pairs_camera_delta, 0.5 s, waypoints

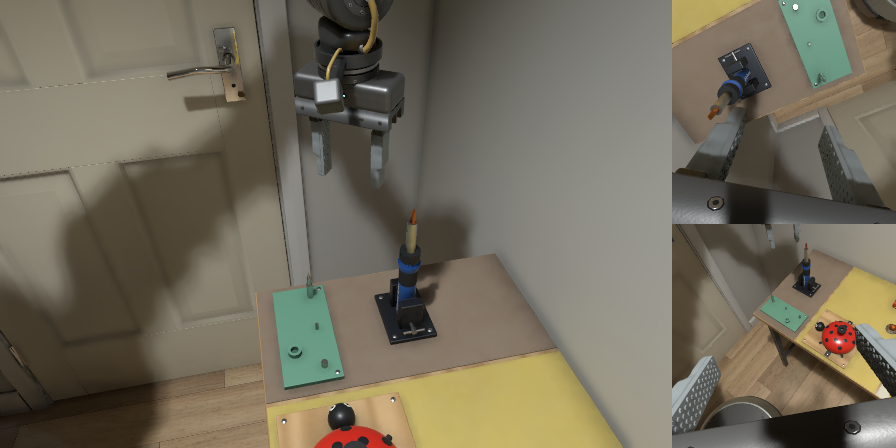R -251 -22 174, 46 8 88, 84 27 -47, 110. L 17 -65 583, 3 77 64, -89 -26 36, 60. Camera 586, -3 -77 -64

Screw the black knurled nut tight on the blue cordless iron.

done
